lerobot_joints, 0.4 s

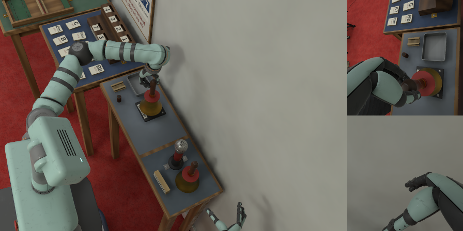R joints 42 87 -9 110 -84 39 -123, 542 -251 372, 20 93 -31, 98 -20 6, 81, tips 13 -10 103, 18 89 104, 3 90 105. L joints 90 75 -65 84 151 -139 -129, 541 357 206, 38 -24 -89, 75 -47 46, 24, tips 18 -21 105, 16 -59 105, 3 -56 105. Torso joints 204. Base. Camera 167 -432 1416, 28 44 -85, 92 -36 12
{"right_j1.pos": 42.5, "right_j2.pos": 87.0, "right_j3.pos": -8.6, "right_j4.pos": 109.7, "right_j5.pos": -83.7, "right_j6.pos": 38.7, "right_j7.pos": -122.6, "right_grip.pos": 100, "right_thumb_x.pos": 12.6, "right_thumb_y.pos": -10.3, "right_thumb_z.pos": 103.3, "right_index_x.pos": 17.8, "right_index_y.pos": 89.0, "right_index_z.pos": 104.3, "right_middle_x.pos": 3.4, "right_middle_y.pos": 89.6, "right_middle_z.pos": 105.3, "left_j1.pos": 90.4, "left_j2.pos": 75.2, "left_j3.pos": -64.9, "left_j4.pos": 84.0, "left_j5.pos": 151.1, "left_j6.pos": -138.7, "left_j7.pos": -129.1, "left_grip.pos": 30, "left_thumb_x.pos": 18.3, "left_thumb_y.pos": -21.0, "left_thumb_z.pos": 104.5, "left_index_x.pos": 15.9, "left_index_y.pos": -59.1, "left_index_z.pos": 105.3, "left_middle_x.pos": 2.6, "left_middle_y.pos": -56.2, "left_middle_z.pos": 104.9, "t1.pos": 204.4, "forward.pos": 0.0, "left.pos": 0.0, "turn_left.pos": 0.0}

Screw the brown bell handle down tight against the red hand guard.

{"right_j1.pos": 42.7, "right_j2.pos": 86.9, "right_j3.pos": -8.8, "right_j4.pos": 109.6, "right_j5.pos": -83.8, "right_j6.pos": 38.7, "right_j7.pos": -122.5, "right_grip.pos": 100, "right_thumb_x.pos": 12.6, "right_thumb_y.pos": -10.3, "right_thumb_z.pos": 103.3, "right_index_x.pos": 17.8, "right_index_y.pos": 89.0, "right_index_z.pos": 104.3, "right_middle_x.pos": 3.4, "right_middle_y.pos": 89.6, "right_middle_z.pos": 105.3, "left_j1.pos": 84.8, "left_j2.pos": 74.9, "left_j3.pos": -56.6, "left_j4.pos": 85.4, "left_j5.pos": 146.9, "left_j6.pos": -142.6, "left_j7.pos": -150.2, "left_grip.pos": 11, "left_thumb_x.pos": 12.1, "left_thumb_y.pos": -53.1, "left_thumb_z.pos": 90.5, "left_index_x.pos": 16.9, "left_index_y.pos": -35.0, "left_index_z.pos": 96.3, "left_middle_x.pos": 4.0, "left_middle_y.pos": -46.1, "left_middle_z.pos": 100.6, "t1.pos": 204.4, "forward.pos": 0.0, "left.pos": 0.1, "turn_left.pos": 0.0}
